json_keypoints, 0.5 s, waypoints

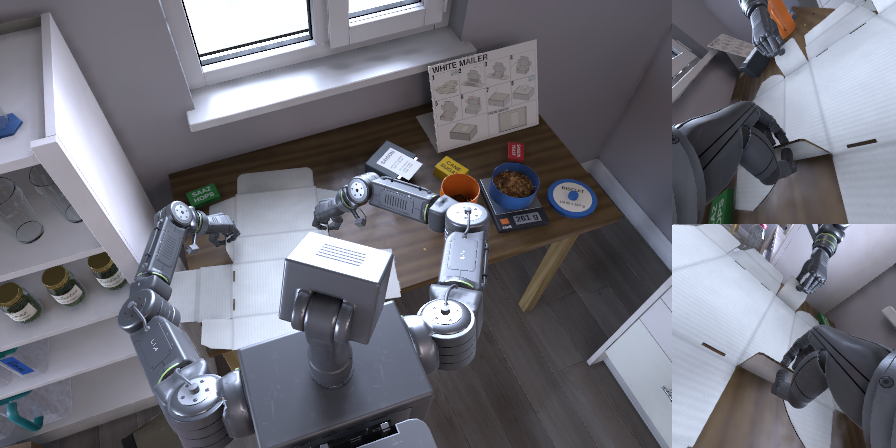R 580 -135 59, 2 5 -100, 36 93 5, 0, tips 15 29 89, 16 43 90, 5 37 61, -8 34 54, -18 33 49. L 629 128 59, 2 -5 -100, -19 98 -5, 0, tips 14 -27 90, 17 -40 89, 5 -37 60, -8 -34 53, -18 -33 48. Base. Camera -223 55 1261, 55 -15 -82, -31 -95 -3
{"right": {"points": [578.1, -140.8, 179.3, 576.6, -144.4, 58.9, 583.7, -125.7, 59.9], "thumb": [14.5, 28.8, 89.2], "index": [16.2, 42.9, 90.3], "middle": [5.3, 36.5, 61.2], "ring": [-8.4, 33.7, 54.3], "little": [-18.1, 32.6, 49.3]}, "left": {"points": [626.9, 133.6, 178.6, 626.8, 137.8, 58.2, 630.6, 118.2, 59.2], "thumb": [13.6, -26.6, 90.3], "index": [16.9, -40.2, 89.2], "middle": [5.2, -37.1, 60.1], "ring": [-8.4, -33.7, 53.3], "little": [-17.6, -33.0, 48.4]}, "base": [0.0, 0.0, 0.000]}

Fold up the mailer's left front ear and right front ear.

{"right": {"points": [591.5, -163.4, 179.3, 590.5, -167.2, 58.9, 594.5, -147.1, 60.0], "thumb": [15.5, 35.8, 87.2], "index": [18.1, 35.8, 86.8], "middle": [5.4, 36.6, 55.4], "ring": [-8.3, 33.6, 51.2], "little": [-17.4, 33.2, 45.4]}, "left": {"points": [597.5, 117.7, 178.1, 596.1, 121.4, 57.7, 602.8, 102.6, 58.7], "thumb": [15.6, -36.6, 86.3], "index": [17.9, -35.2, 87.2], "middle": [5.2, -37.0, 54.9], "ring": [-8.3, -33.6, 49.8], "little": [-17.3, -33.0, 45.4]}, "base": [0.0, 0.1, 0.000]}
